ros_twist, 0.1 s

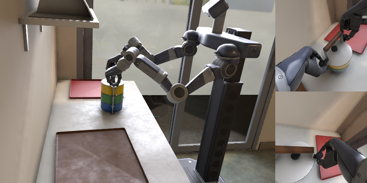R 610 -165 195, 14 22 -97, 85 -52 0, 10, tips 14 29 124, 16 65 125, 7 43 66, -9 40 59, -21 40 53. L 626 3 195, -14 -21 -97, -86 52 1, 11, tips 17 -29 124, 15 -66 125, 6 -44 67, -10 -41 59, -21 -40 53. Base. Camera 888 1340 706, -27 -89 -37, -96 26 9

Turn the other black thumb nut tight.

right_twist: {linear: {x: 0.000, y: 0.000, z: 0.000}, angular: {x: 0.02, y: -0.02, z: -0.33}}
right_gripper: {position: 0.000}
right_thumb: {thumb_x: -0.006, thumb_y: -0.050, thumb_z: 0.010}
right_index: {index_x: -0.001, index_y: 0.045, index_z: 0.011}
right_middle: {middle_x: 0.001, middle_y: 0.000, middle_z: 0.016}
right_ring: {ring_x: 0.001, ring_y: 0.004, ring_z: 0.015}
right_little: {little_x: 0.000, little_y: 0.000, little_z: 0.000}
left_twist: {linear: {x: 0.004, y: 0.002, z: -0.002}, angular: {x: -0.04, y: -0.01, z: -0.30}}
left_gripper: {position: 0.000}
left_thumb: {thumb_x: 0.002, thumb_y: 0.052, thumb_z: 0.011}
left_index: {index_x: -0.009, index_y: -0.048, index_z: 0.010}
left_middle: {middle_x: 0.000, middle_y: 0.000, middle_z: 0.000}
left_ring: {ring_x: 0.001, ring_y: 0.013, ring_z: 0.010}
left_little: {little_x: 0.002, little_y: -0.001, little_z: 0.011}
cmd_vel: {linear: {x: 0.000, y: 0.000}, angular: {z: 0.00}}
